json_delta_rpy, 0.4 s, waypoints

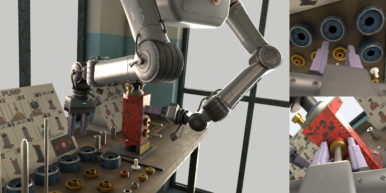R 140 -20 185, 94 33 0, 29 -82 -50, 40. L 200 276 136, 6 7 -100, -7 -99 -7, 36. Base. Camera -626 778 452, 70 -69 -18, -70 -71 7

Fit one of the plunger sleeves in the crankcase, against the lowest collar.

{"right": {"position": {"x": -79.5, "y": -38.5, "z": -3.7}, "rotation": {"roll": -0.1, "pitch": 0.7, "yaw": 0.1}}, "left": {"position": {"x": -0.3, "y": -0.2, "z": 0.1}}, "base": {"forward": -0.2, "left": 0.1, "turn_left": 0.0}}
